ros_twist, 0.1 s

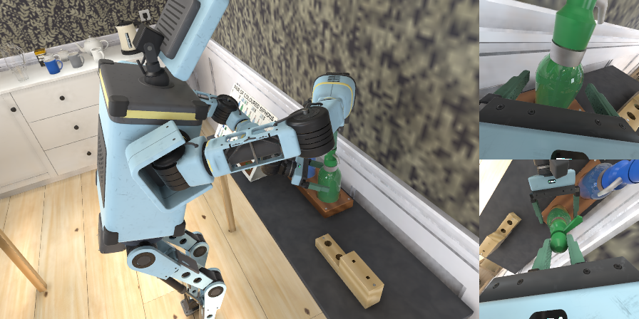R 575 -184 283, 0 0 -100, 51 86 0, 30. L 564 -178 121, 78 -57 -26, -59 -80 -1, 110. Base. Camera -20 -923 941, 26 75 -61, 91 -40 -11

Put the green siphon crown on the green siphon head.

right_twist: {linear: {x: 0.000, y: 0.000, z: 0.000}, angular: {x: 0.00, y: 0.00, z: 0.00}}
right_gripper: {position: 0.000}
left_twist: {linear: {x: 0.048, y: -0.040, z: -0.016}, angular: {x: 0.00, y: 0.00, z: 0.00}}
left_gripper: {position: 0.110}
cmd_vel: {linear: {x: 0.000, y: 0.000}, angular: {z: 0.00}}
